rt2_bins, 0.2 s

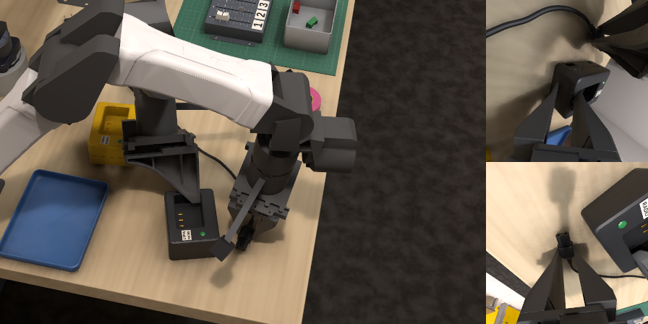R 458 -218 20, -10 17 -98, -98 12 12, 19. L 373 -183 35, 24 -63 -73, 28 -68 68, 25. Camera 516 -834 923, -8 63 -77, 98 19 6

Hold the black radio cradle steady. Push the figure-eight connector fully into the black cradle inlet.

0 128 134 131 127 126 101 225 128 128 128 128 128 128 173
